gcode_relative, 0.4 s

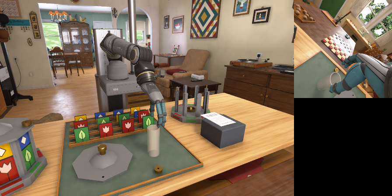R 719 -33 142, 0 0 -100, 100 -5 0, 64, tips 13 1 105, 18 78 105, 3 77 105. Base. Camera 1179 -257 381, -88 36 -32, 39 92 -2

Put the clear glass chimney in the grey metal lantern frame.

G91 G1 X-0.7 Y-1.6 Z-2.6 A0.0 B0.0 C0.0 S64.2
